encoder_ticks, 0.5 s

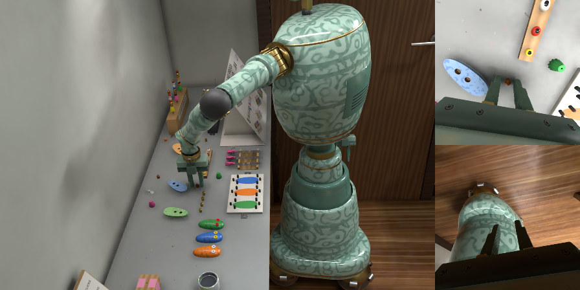R joints 6 36 -79 45 -81 26 -156, 52 -325 470, -23 30 -93, -80 -60 1, 30. L joints 63 102 -103 115 87 -54 -21, 222 513 817, -1 0 -100, -82 -58 1, 26. Torso joints 340. Base. Camera -776 1351 1866, 59 -58 -56, -75 -66 -11
2121,2455,1153,2560,1122,2350,278,30,2762,3206,871,3362,3042,1436,1813,26,340,0,0,2048

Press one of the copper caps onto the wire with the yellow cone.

2121,2455,1153,2559,1123,2350,277,30,2760,3201,868,3357,3034,1445,1815,26,340,0,0,2048
